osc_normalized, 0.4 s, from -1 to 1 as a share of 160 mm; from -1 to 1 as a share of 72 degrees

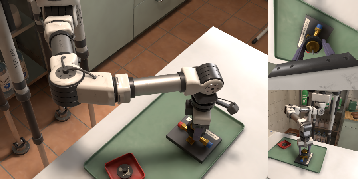R 781 45 72, 0 0 -100, 59 -81 0, 57. Camera 1067 -566 1010, -43 48 -76, 74 67 1

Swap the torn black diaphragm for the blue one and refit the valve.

[-0.002, 0.001, -0.002, 0.000, -0.001, -0.654, 0.14]
